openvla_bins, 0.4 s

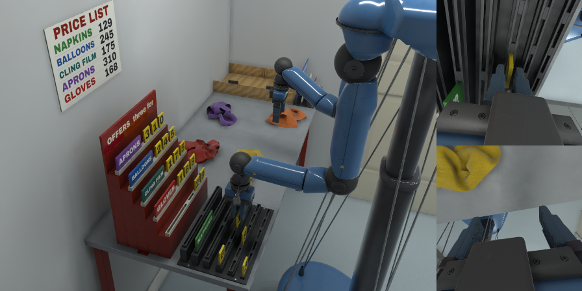R 265 -137 1854, -1 84 54, 34 -50 79, 94. L 72 246 1501, -1 84 54, 94 19 -28, 18. Base. Camera 1097, 1 -84 -54

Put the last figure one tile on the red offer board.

128 128 128 128 128 128 255 128 130 129 128 128 128 0 128 128 128
